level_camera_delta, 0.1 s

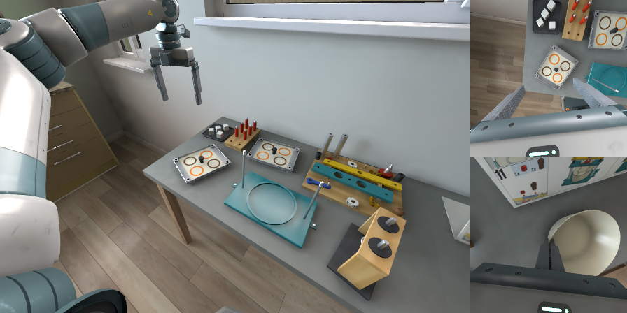R 696 513 126, 10 98 -17, 51 -20 -84, 2. L -199 260 623, 0 100 0, 96 0 -28, 128. Base. Head 16 41. Camera 572, 0 66 75, 100 0 0

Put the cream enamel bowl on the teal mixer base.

R500486501500500499498 L500500500500500500500 B500500500
